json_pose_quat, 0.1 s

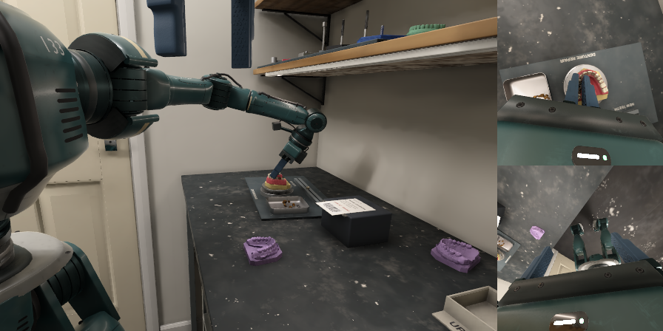R 350 45 374, 0 0 -100, 0 -100 0, 110. L 220 665 82, -54 -5 -84, -10 100 0, 8. Base. Camera 482 -192 340, -37 90 -25, 92 38 1
{"right": {"position": [0.350, 0.045, 0.374], "rotation": [0.000, -1.000, 0.000, -0.001], "gripper": 0.110}, "left": {"position": [0.220, 0.665, 0.082], "rotation": [0.283, 0.046, -0.958, 0.014], "gripper": 0.008}, "base": [0.000, 0.000, 0.000]}

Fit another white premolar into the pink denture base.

{"right": {"position": [0.350, 0.046, 0.374]}, "left": {"gripper": 0.015}}
